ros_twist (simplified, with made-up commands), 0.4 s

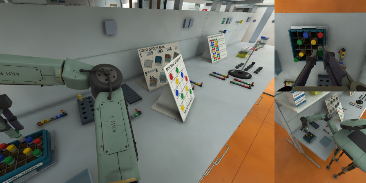R 621 298 114, 0 0 -100, 97 25 0, 16. Base. Camera 238 -32 453, 76 -30 -57, -36 -93 0

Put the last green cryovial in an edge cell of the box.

twist: {linear: {x: 0.003, y: 0.001, z: -0.069}, angular: {x: 0.00, y: 0.00, z: 0.00}}
gripper: {position: 0.012}
cmd_vel: {linear: {x: 0.000, y: 0.000}, angular: {z: 0.000}}
